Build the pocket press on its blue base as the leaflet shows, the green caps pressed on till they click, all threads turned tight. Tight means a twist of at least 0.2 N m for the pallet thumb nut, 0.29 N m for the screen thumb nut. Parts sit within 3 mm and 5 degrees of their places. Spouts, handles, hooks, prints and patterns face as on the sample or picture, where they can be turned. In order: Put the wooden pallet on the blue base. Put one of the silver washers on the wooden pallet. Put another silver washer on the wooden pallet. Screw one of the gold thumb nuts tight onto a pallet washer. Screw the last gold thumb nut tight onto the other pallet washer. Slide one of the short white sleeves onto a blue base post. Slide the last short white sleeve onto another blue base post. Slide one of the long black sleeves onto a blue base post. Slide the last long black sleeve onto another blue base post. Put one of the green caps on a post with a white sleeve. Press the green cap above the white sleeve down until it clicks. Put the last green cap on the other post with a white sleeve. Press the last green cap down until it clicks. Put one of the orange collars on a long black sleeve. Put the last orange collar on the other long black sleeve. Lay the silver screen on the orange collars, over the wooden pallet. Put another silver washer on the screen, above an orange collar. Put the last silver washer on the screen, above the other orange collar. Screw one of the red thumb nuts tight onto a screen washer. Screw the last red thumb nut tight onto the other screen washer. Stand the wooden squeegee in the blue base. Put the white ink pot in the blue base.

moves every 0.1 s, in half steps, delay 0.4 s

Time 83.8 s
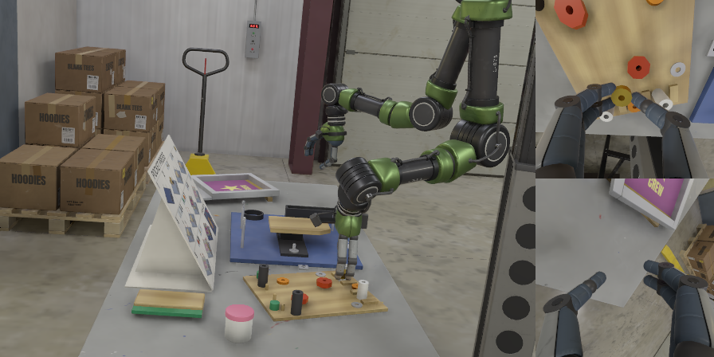C514 R551611776462586533435449557052t500465645i512534646m488534647e627556710 L552630578500600499501501600019t500516645i512480646m488480646e626557600

L442496636501538501500
L444496634501536501500
L445498627503534500500
L453498607503530500500
L465498583503524500500
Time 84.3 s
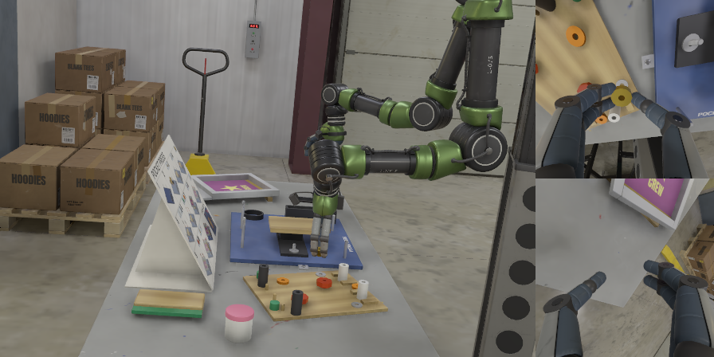C514 R551611776462586533435449557052t500465645i512534646m488534647e627556710 L541628602500600499525500597019t500516645i512480646m488480646e622558593

L480498550
hold
hold
hold
hold
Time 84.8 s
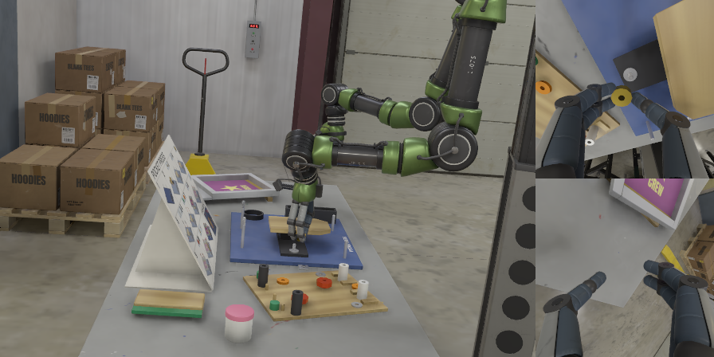C514 R551611776462586533435449557052t500465645i512534646m488534647e627556710 L531627624501600500544500590019t500516645i512480646m488480646e608559592

hold
L499502501499500501500
L497508503
L494514506497500503500
L493520507497500503500
L494522506
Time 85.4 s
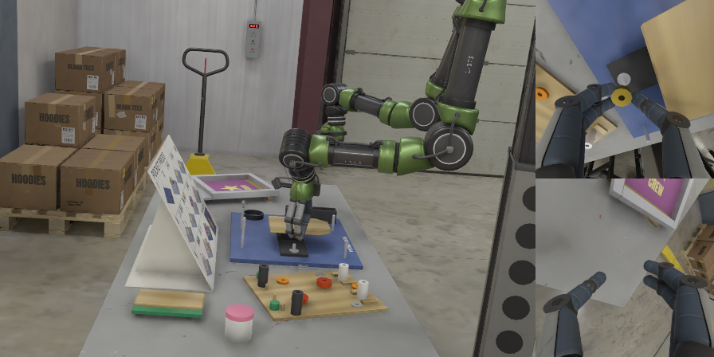C514 R551611776462586533435449557052t500465645i512534646m488534647e627556710 L531627626500600500546499589019t500516645i512480646m488480646e606559592

L497522506
L497522503499500501500
L500522500
L501520499
L501516499
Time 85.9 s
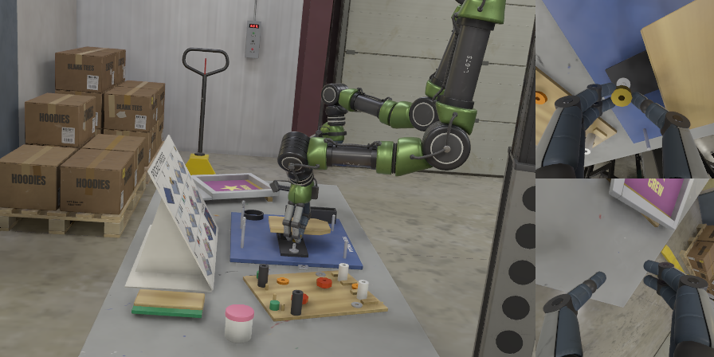C514 R551611776462586533435449557052t500465645i512534646m488534647e627556710 L529630627499600499546502589019t500516645i512480646m488480646e605559592

hold
hold
hold
hold
L495502487501500499500t500493497i500507498m500507498
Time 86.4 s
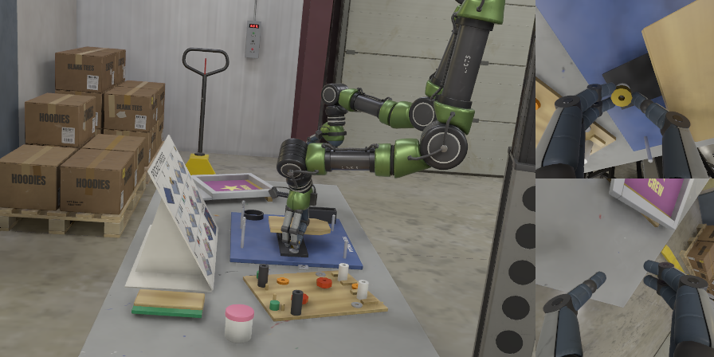C514 R551611776462586533435449557052t500465645i512534646m488534647e627556710 L529635628499600498546502589019t500516645i512480646m488480646e603559593

L491500475503500497500t500498499i500502499m500502499
L499500460t500501500i500499500m500499500
L510500449t500499500i500496501m500496501
L507502438501500499500t500498499i500494501m500494501
L494504434t500496498i500494500m500494500
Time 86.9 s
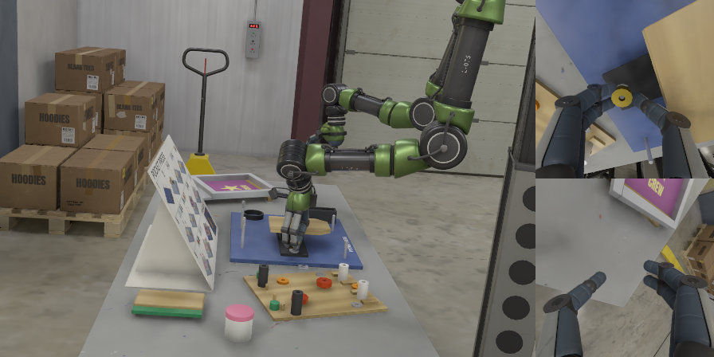C514 R551611776462586533435449557052t500465645i512534646m488534647e627556710 L529635627499600498546502589020t500518645i512481646m488481646e603559593

L466502446t500503498i500492500m500492500
L444500469i500496500m500495500
L442500503t500505499i500497500
L448498534
L477500553t500506500
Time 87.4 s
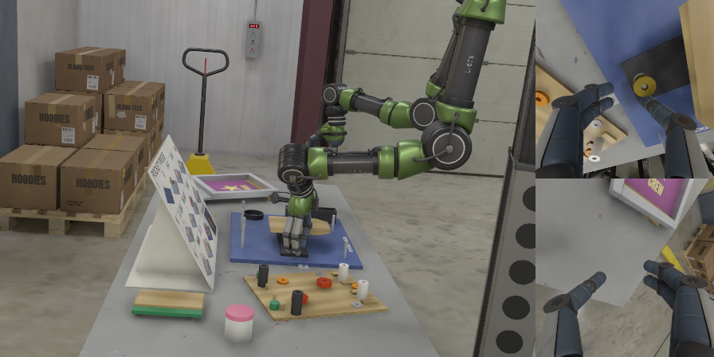C514 R552611776462586533435449557052t500465645i512534646m488534647e627556710 L529635618501600500546500589032t500525646i512476646m488476646e604559592

L510500559t500508501
L538500544t500510502
L559500526t500510502
L562500496500500500500t500509502
L554502469t500504501
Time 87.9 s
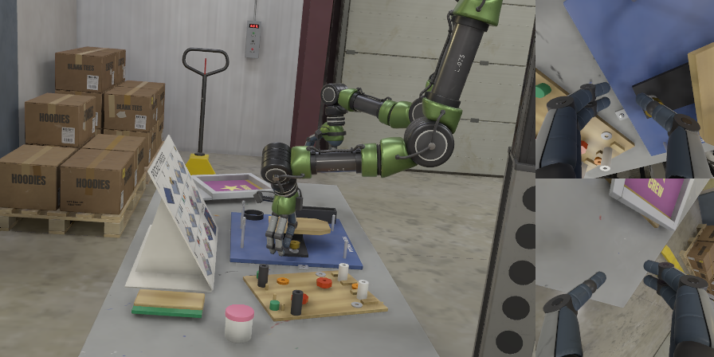C514 R551611775462586533435449557052t500465645i512534646m488534647e626556710 L520635620500600500546500589035t500524643i512472646m488473646e595558593

L527500451t500500501
L499500443t500495500
L469500454
L448500473t500493499
L442500503t500493499
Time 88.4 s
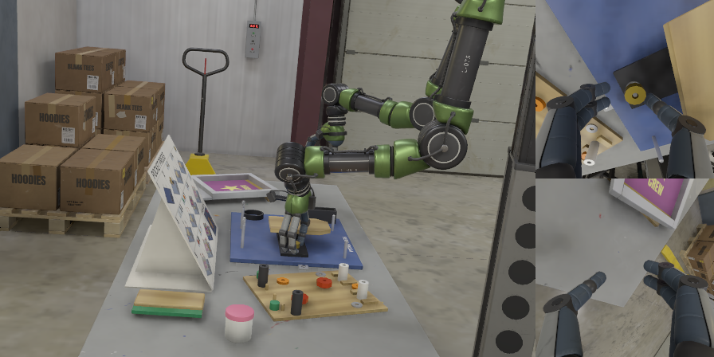C514 R552611776462586533435449557052t500465645i512534646m488534647e627557710 L529635622500600500546500589046t500535646i512472646m488473646e603559593

L443498534t500493499
L467500554
L503502561t500504501
L535500547t500507501
L557500527t500509502
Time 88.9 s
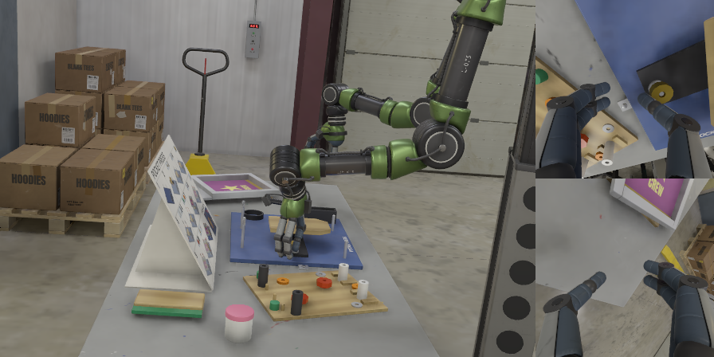C514 R552611775462586533435449557052t500465645i512534646m488534647e627556710 L524635616500600500547500588036t500525644i512472646m488473646e599558592

L564500497t500509502
L563502469t500507501
L533500448t500501500
L503500442
L469502454t500498500
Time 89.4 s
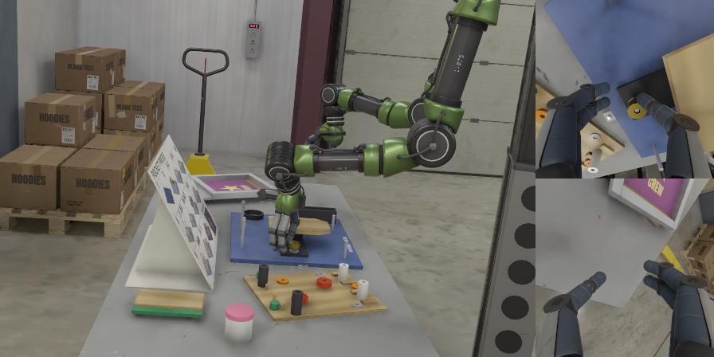C514 R551612776462586533435450557052t500465645i512534646m488534647e627557710 L523635625499600500546500589040t500529645i512472646m488473646e598558593

L448502470t500496500
L453500486t500495500
Lt500495500
L480498500t500499500
Lt500501500
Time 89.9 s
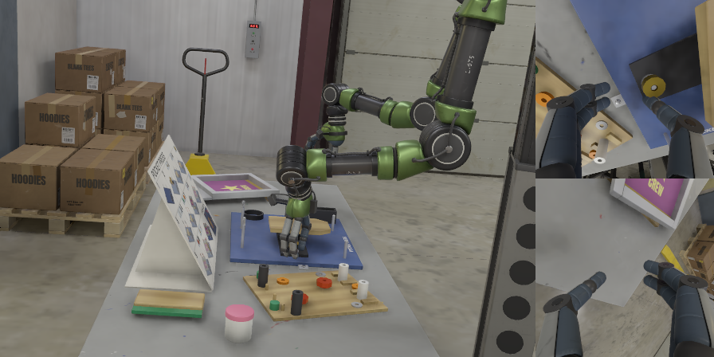C514 R552611775462586533435449557052t500465645i512534646m488534647e627556710 L528636616501600500546499589045t500534646i512472646m488473646e603559592

hold
Lt500502500
L502498504t500503500
L493498521
L487496540t500504500
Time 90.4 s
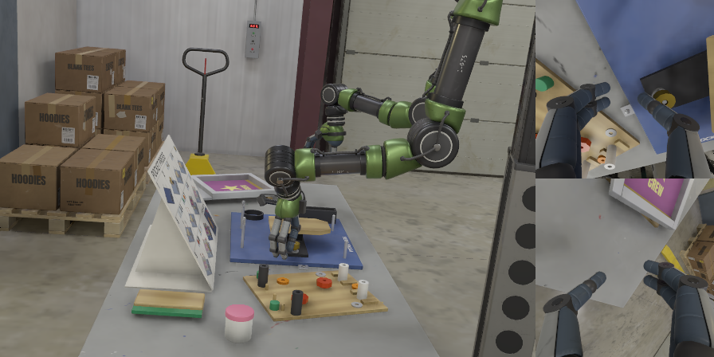C514 R551611776462586533435449557052t500465645i512534646m488534647e627556710 L522636615500600500546500589038t500527645i512472646m488473646e597558592

L496496554t500505501
L513498556t500507501
L538500544t500509502
L556502526t500512502
L562502499t500512502
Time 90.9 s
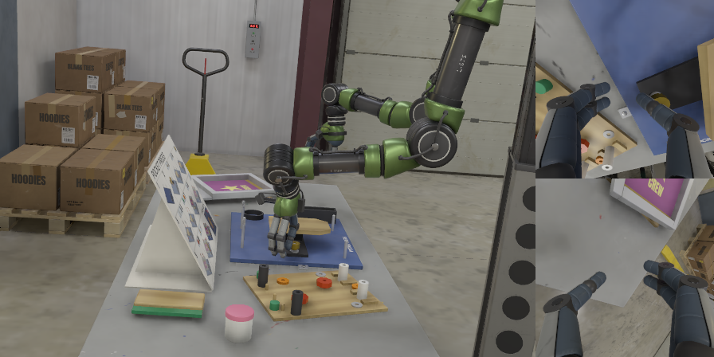C514 R551611775462586533435449557052t500465645i512534646m488534647e627556710 L521635618500600500546500589035t500524644i512472646m488473646e596558593

L560502472t500508501
L530500451
L500500445t500497500
L471502455t500494499
L450500474t500493499
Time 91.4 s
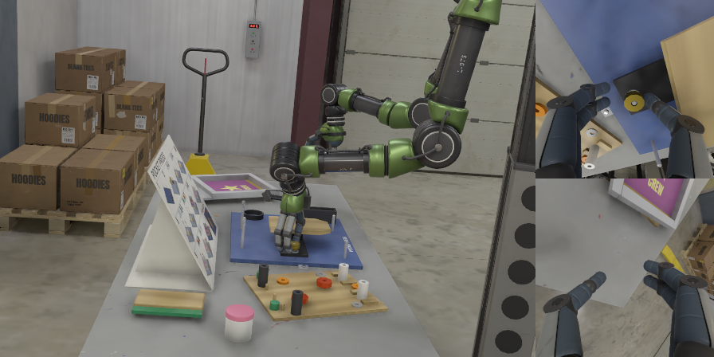C514 R551612776462586533435449557052t500465645i512534646m488534647e627557710 L527635624500600500546500589046t500535646i512472646m488473646e600558593

L444500504t500492499
L444496532t500493499
L467498554
L503502558t500504501
L532502545t500507502
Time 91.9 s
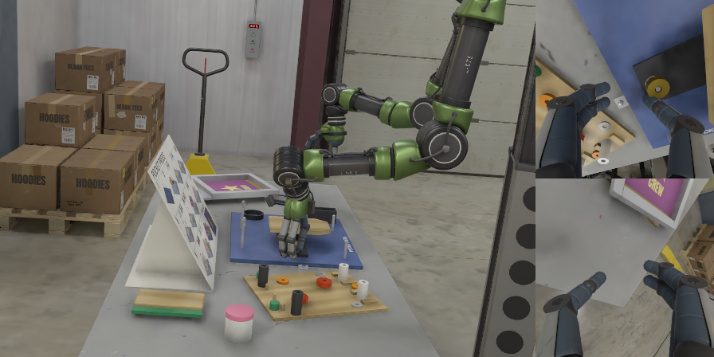C514 R552611775462586533435449557052t500465645i512534646m488534647e627556711 L527636615502600500547499588042t500531645i512472646m488473646e602558592

L554500524t500509502
L562500496t500510502
L563502472t500510502
L537502450
L503500445t500498500
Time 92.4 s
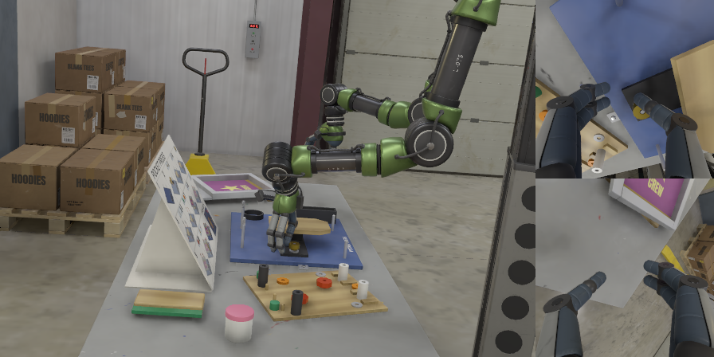C514 R551612776462586533435450557052t500465645i512534646m488534647e627556710 L521635624500600500546500589033t500522644i512472646m488473646e596558593

L471502455t500497500
L450502474t500495499
L444502504t500494499
L444498532t500493499
L462498555t500498500
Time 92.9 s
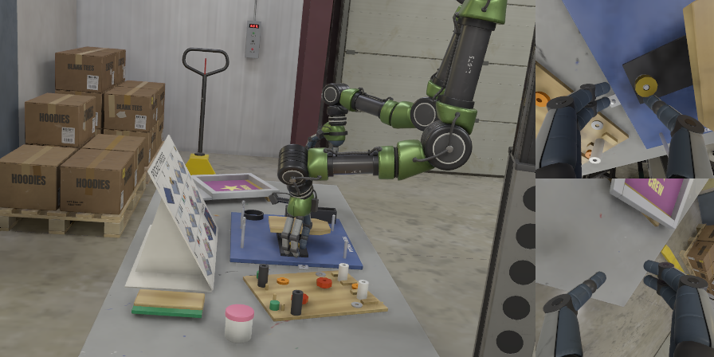C514 R552611775462586533435449557052t500465645i512534646m488534647e627556710 L529635618500600500546500589046t500535646i512472646m488473646e604559592

L501502559
L534502546t500507502
L556500526t500509502
L561500497t500510502
L563502475t500509501
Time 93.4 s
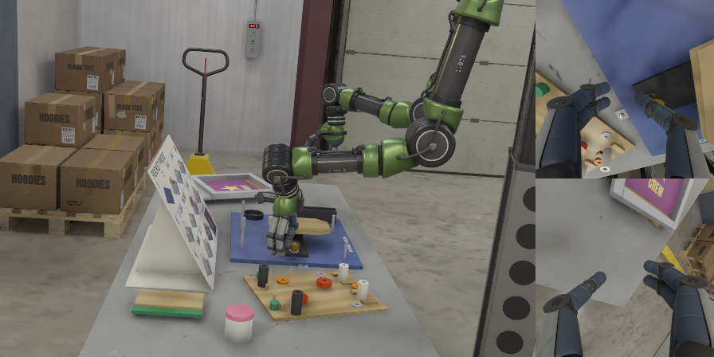C514 R551611775462586534435449557052t500465645i512534646m488534647e627556710 L520636620500600500546500589033t500522644i512472646m488473646e595558593

L543502469t500502500
L521500478t500498500
Lt500496500
Lt500496499
hold
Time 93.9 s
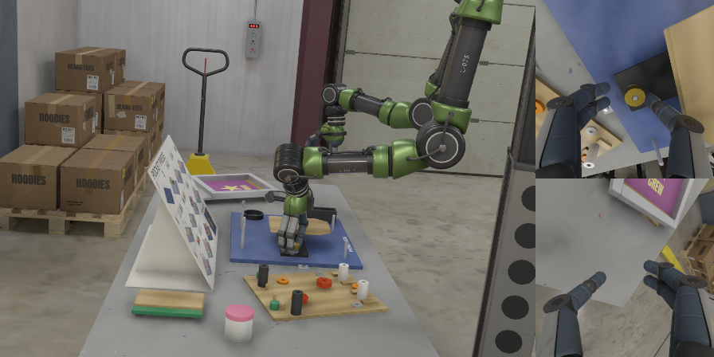C514 R552611776462586533435449557052t500465645i512534646m488534647e627557710 L528636623500600500546500589046t500535646i512472646m488473646e602559593

Lt500497499
L501498496
L494498480t500497500
L484500465t500497500
L464500463
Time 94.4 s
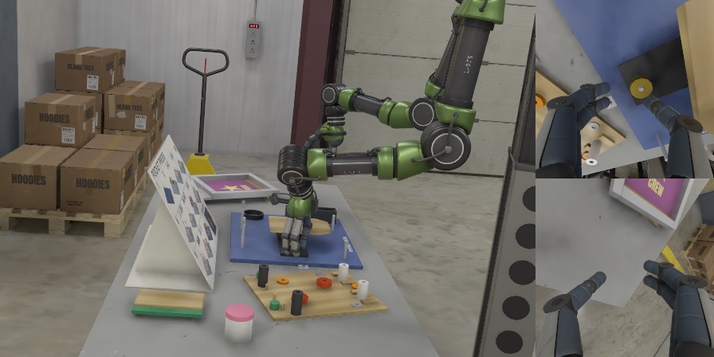C514 R551611776462586533435449557052t500465645i512534646m488534647e627556710 L530636621501600500546500589042t500531646i512472646m488473646e604559592

L447500474t500495499
L442498503
L444498532t500496499
L476500551
L503500558t500504501
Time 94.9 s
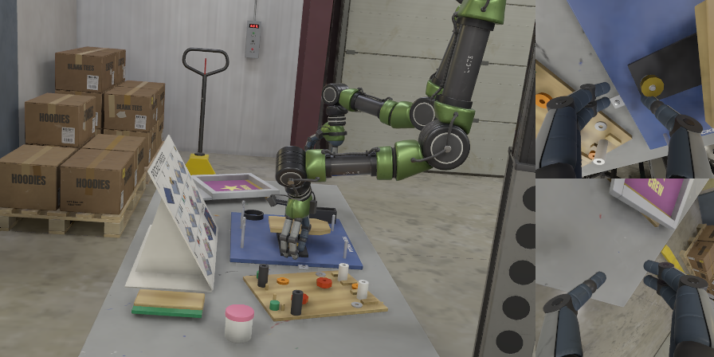C514 R552611776462586533435449557052t500465645i512534646m488534647e627556710 L528636617501600500546500589042t500531646i512472646m488473646e603559592

L515500548t500507502
L518500534t500509502
L520500519t500511503
L520500511t500507501
L526500508500498500500t500502500
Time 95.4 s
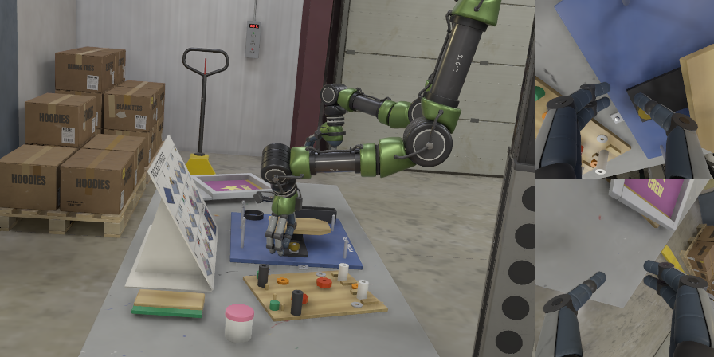C514 R551611776462586533435449557052t500465645i512534646m488534647e626556710 L520636622500600500546500589032t500521643i512472646m488473646e595558593

L533502509500492500500t500499499
L534502508500478500500t500497499
L530500506500460500500t500498500
L521500504501442501500
L511500503500428500500
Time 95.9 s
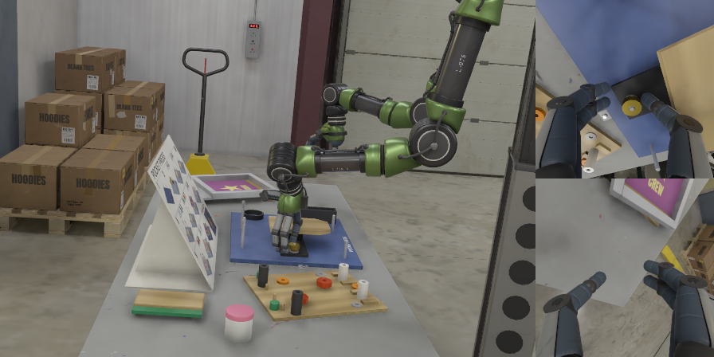C514 R552611776462586533435449557052t500465645i512534646m488534647e627556710 L524636626500600500545500589043t500532646i512472646m488473646e597558594

L504502504499420501500
L499502504499416501500t500505501
L496502504499414501500t500506501
L496502504499412501500t500508501
L496502504497412500500
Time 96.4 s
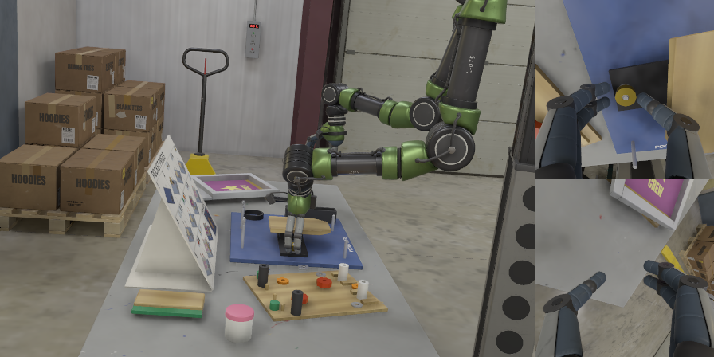C514 R552611775462586533435449557052t500465645i512534646m488534647e627556710 L529636626500600501516499599036t500525645i512472646m488473646e607559592

L499500504497412500500t500509501
L499500504497414500500
L497500503499420501500t500507501
L499498501499432501500
L499498501500450503500t500499500
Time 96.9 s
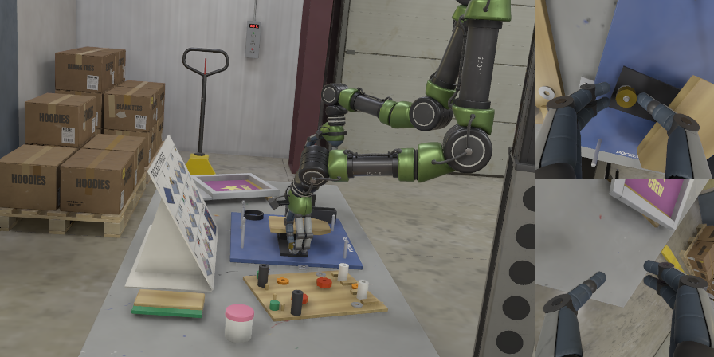C514 R551611775462586533435449557052t500465645i512534646m488534647e627556711 L528636627500600500461500592038t500527645i512472646m488473646e616559590

L500498500501468501500t500496499
Lt500495499
hold
hold
hold
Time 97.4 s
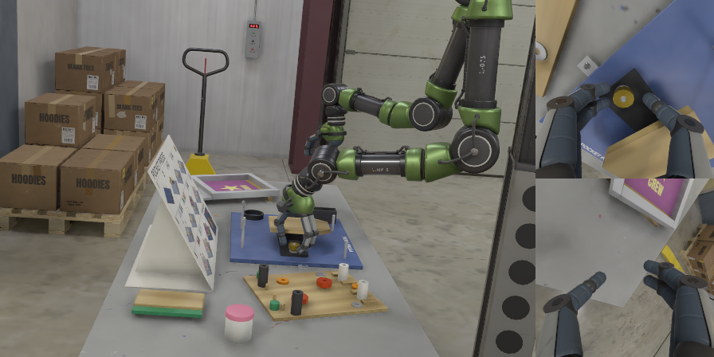C514 R551611776462586533435449557052t500465645i512534646m488534647e627556711 L528636627500600500423500564044t500533646i512472646m488473646e620558588

hold
L504498498t500495500i500504500m500505500
L507498498500504500500
L507498498500516500500i500504500m500505500
L504500498500532500500t500495500i500504500m500505500
L501500499500556500500i500504500m500505500
L501500499500576500500t500496500i500504500m500505500
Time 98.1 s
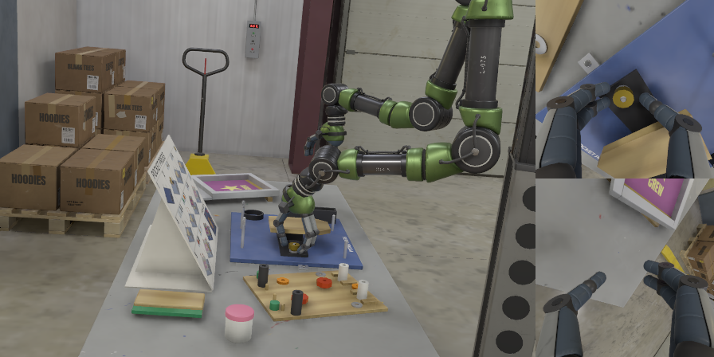C514 R551611776462586533435449557052t500465645i512534646m488534647e627556710 L528636627500600500420500560039t500529645i512472646m488473646e620558587

L500498500500590500500t500498500i500504500m500505500
L500498500500596500500t500501500i500504500m500505500
L500498500501598501500i500504500m500505500
L501498499503598500500i500504500m500499500
L504500501501598499500i500504500m500499500
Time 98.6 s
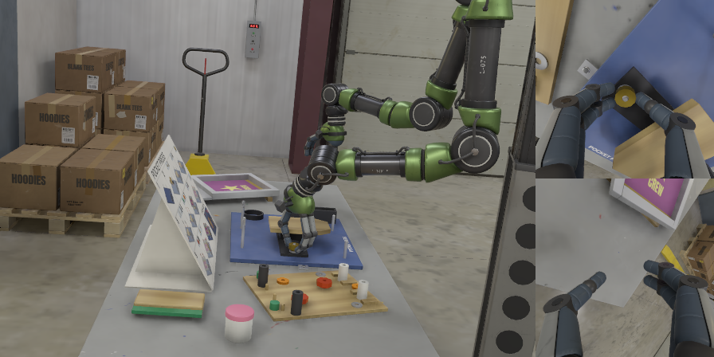C514 R551611776462586533435449557052t500465645i512534646m488534647e627556710 L529636627500600500437501578025t500522645i512479646m488481646e619558588

L503500503500598500500i500501500
L503500503499598499500t500488496i500508497m500511497
L503500503499598499500t500476489i500518492m500521491
L501500501497598500500t500468483i500526488m500527487
L500498500500596500500i500526487
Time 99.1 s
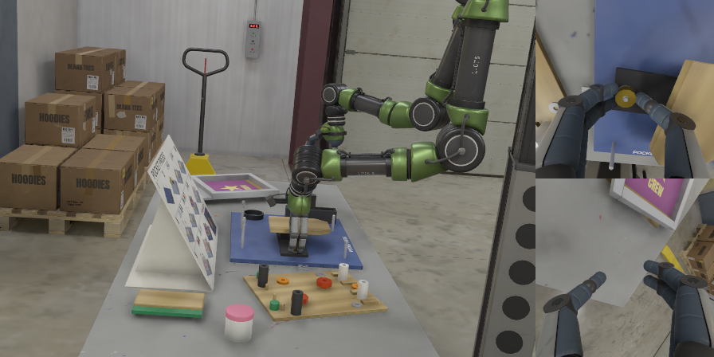C514 R551611775462586533435449557052t500465645i512534646m488534647e627556710 L528636627500600500496500600022t500522645i512483647m488484647e611559591

L500498500500580500500i500527487m500526487
L500496500500560500500t500471485
L499496501500536500500
hold
Li500529486m500521489
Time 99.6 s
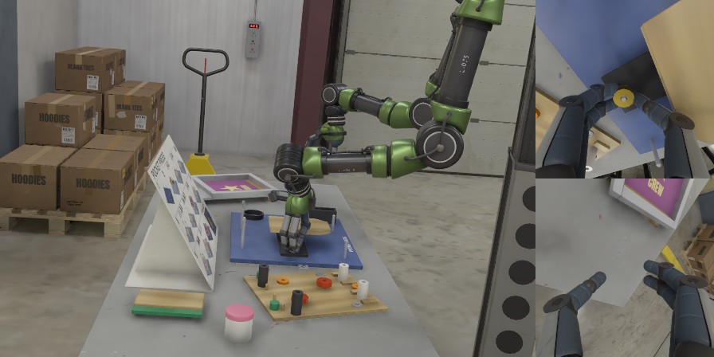C514 R551611776462586533435449557052t500465645i512534646m488534647e627556710 L529637627500600500557500582017t500518644i512483646m488486646e600558593

hold
hold
L497496506t500479490i500523490m500515493
Lt500493497i500508497m500505498
L497494506t500501500i500499500m500499500
